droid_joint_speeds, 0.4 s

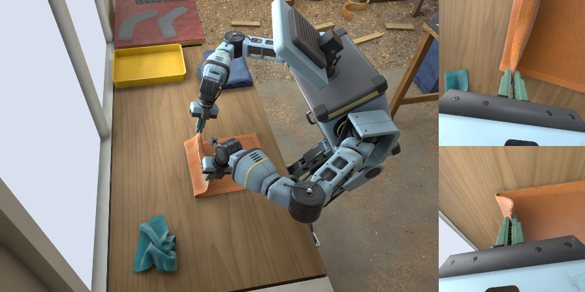R joints 118 35 -90 100 -101 71 -26, 574 -109 106, 29 22 -93, -95 -1 -30, 4. L joints 121 41 -95 102 -99 67 -28, 576 150 108, 31 -21 -93, -95 -2 -31, 6. Torso joints 379. Base. Camera 694 941 1198, -13 -65 -75, -98 20 0

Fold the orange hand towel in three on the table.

[0.01, 0.02, 0.00, 0.07, -0.01, 0.01, 0.04, 0.99, 0.02, 0.03, 0.00, 0.06, -0.02, 0.01, 0.04, 0.93, 0.000, -0.008, 0.000, -0.001]
